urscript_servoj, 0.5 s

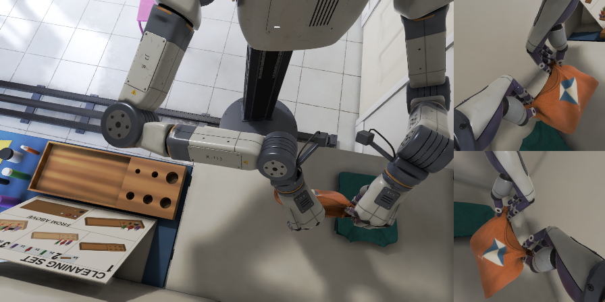R joints 62 32 -72 113 40 -69 45, 530 -10 231, 7 5 -100, 84 54 9, 0, tips 20 38 124, 31 57 126, 4 48 126, -12 46 122, -28 49 109. L joints 30 27 -28 117 37 -84 10, 532 109 234, 7 -5 -100, -83 55 -9, 1, tips 16 -31 124, 21 -48 125, 2 -47 126, -13 -47 122, -28 -49 109. Torso joints 781. Base. Camera 574 -182 893, -30 0 -95, 5 100 -2
servoj([1.0795, 0.5577, -1.2613, 1.9658, 0.7002, -1.2078, 0.7807]) # right
rq_move(255) # right
set_thumb([0.020, 0.038, 0.124]) # right
set_index([0.031, 0.057, 0.126]) # right
set_middle([0.004, 0.048, 0.126]) # right
set_ring([-0.012, 0.046, 0.122]) # right
set_little([-0.028, 0.049, 0.109]) # right
servoj([0.5297, 0.4680, -0.4937, 2.0418, 0.6524, -1.4715, 0.1760]) # left
rq_move(251) # left
set_thumb([0.016, -0.031, 0.124]) # left
set_index([0.021, -0.048, 0.125]) # left
set_middle([0.002, -0.047, 0.126]) # left
set_ring([-0.013, -0.047, 0.122]) # left
set_little([-0.028, -0.049, 0.109]) # left
set_torso([0.781])
set_base([0.000, 0.000, 0.0000])

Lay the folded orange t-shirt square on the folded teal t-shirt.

servoj([1.0788, 0.5626, -1.2602, 1.9687, 0.7016, -1.2052, 0.7793]) # right
rq_move(254) # right
set_thumb([0.020, 0.073, 0.106]) # right
set_index([0.019, 0.036, 0.117]) # right
set_middle([0.005, 0.037, 0.119]) # right
servoj([0.5327, 0.4651, -0.4972, 2.0415, 0.6490, -1.4757, 0.1779]) # left
rq_move(255) # left
set_thumb([0.019, -0.066, 0.108]) # left
set_index([0.018, -0.027, 0.114]) # left
set_middle([0.005, -0.037, 0.120]) # left
set_base([0.000, 0.000, 0.1968])
